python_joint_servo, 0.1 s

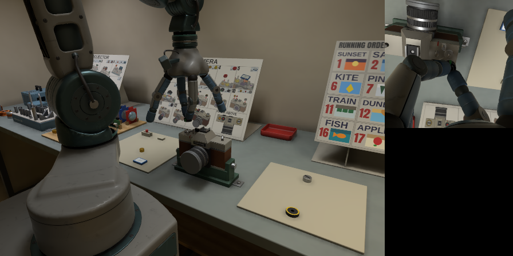R joints -52 68 -15 128 0 66 -72, 399 62 165, 0 0 -100, 56 83 0, 1, tips 0 -10 157, 97 0 156, 0 10 158, -97 0 156. Torso joints 533. Base. Camera -90 -313 350, 75 56 -35, 59 -81 -3
arm.servo_j([-0.914, 1.192, -0.255, 2.235, 0.006, 1.157, -1.257])
arm.gripper.move(0.001)
arm.move_thumb(0.000, -0.010, 0.157)
arm.move_index(0.097, 0.000, 0.156)
arm.move_middle(0.000, 0.010, 0.158)
arm.move_ring(-0.097, 0.000, 0.156)
torso.move(0.533)
base.move(0.000, 0.000, 0.000)

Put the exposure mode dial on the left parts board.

arm.servo_j([-0.999, 1.099, -0.181, 2.185, -0.001, 1.137, -1.025])
arm.gripper.move(0.000)
arm.move_thumb(0.000, 0.005, 0.149)
arm.move_middle(0.000, -0.011, 0.143)
